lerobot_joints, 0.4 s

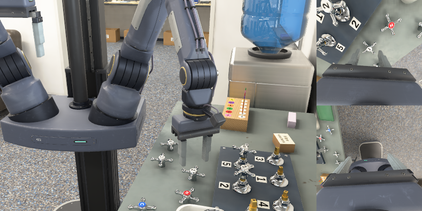R joints -30 25 22 75 -22 97 52, 377 6 347, 0 0 -100, 0 -100 0, 110. L joints 17 13 -19 115 -18 42 4, 330 415 65, 0 0 -100, 44 -90 0, 54. Torso joints 469. Camera 1037 386 495, -92 -8 -37, -9 100 0
{"right_j1.pos": -30.2, "right_j2.pos": 25.1, "right_j3.pos": 21.9, "right_j4.pos": 75.4, "right_j5.pos": -21.6, "right_j6.pos": 97.0, "right_j7.pos": 51.9, "right_grip.pos": 100, "left_j1.pos": 16.8, "left_j2.pos": 13.4, "left_j3.pos": -18.7, "left_j4.pos": 115.1, "left_j5.pos": -18.4, "left_j6.pos": 42.0, "left_j7.pos": 3.9, "left_grip.pos": 49, "t1.pos": 469.0}

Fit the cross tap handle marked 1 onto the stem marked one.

{"right_j1.pos": -30.2, "right_j2.pos": 25.1, "right_j3.pos": 21.9, "right_j4.pos": 75.4, "right_j5.pos": -21.6, "right_j6.pos": 97.1, "right_j7.pos": 51.9, "right_grip.pos": 100, "left_j1.pos": 18.7, "left_j2.pos": 18.5, "left_j3.pos": -19.0, "left_j4.pos": 116.3, "left_j5.pos": -17.8, "left_j6.pos": 35.4, "left_j7.pos": 3.3, "left_grip.pos": 49, "t1.pos": 469.0}
